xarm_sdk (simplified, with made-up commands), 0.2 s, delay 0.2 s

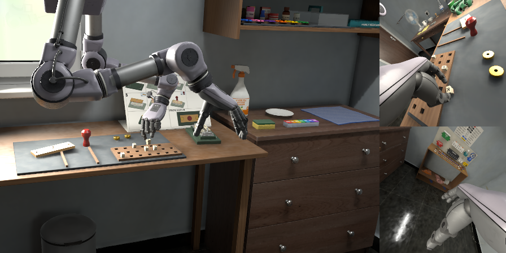R 385 -348 1072, 0 0 -100, 100 0 0, 96, tips 15 -12 123, 26 105 124, 5 106 125, -16 106 122, -40 102 103. L 245 286 850, 0 0 -100, 59 80 0, 13, tips 15 -27 125, 22 -66 125, 5 -44 74, -11 -40 66, -27 -37 60. Base. Camera 127 -1410 1413, 16 94 -29, 99 -15 6
right.set_servo_cartesian([384.6, -347.9, 1071.9, -180.0, 0.0, 90.0])
right.set_gripper_position(850)
right.move_thumb(15.0, -12.1, 123.1)
right.move_index(25.9, 105.4, 124.4)
right.move_middle(5.0, 106.3, 125.3)
right.move_ring(-16.1, 106.2, 121.7)
right.move_little(-39.7, 102.0, 103.2)
left.set_servo_cartesian([245.4, 286.4, 850.4, -179.8, 0.0, 143.5])
left.set_gripper_position(115)
left.move_thumb(15.0, -26.9, 124.6)
left.move_index(22.2, -65.9, 125.3)
left.move_middle(5.0, -43.8, 73.8)
left.move_ring(-11.3, -39.7, 65.7)
left.move_little(-27.0, -37.4, 59.7)
base.move(0.0, 0.0, 0.0)

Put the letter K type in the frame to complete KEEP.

right.set_servo_cartesian([384.6, -347.9, 1072.0, -180.0, 0.0, 90.0])
right.move_thumb(15.0, -12.0, 123.1)
left.set_servo_cartesian([244.4, 285.6, 834.9, -179.9, 0.0, 143.5])
left.move_thumb(15.0, -27.0, 124.6)
left.move_index(22.1, -65.9, 125.3)
left.move_middle(5.0, -43.8, 73.3)
left.move_ring(-11.4, -39.6, 65.7)
left.move_little(-27.3, -37.4, 59.7)
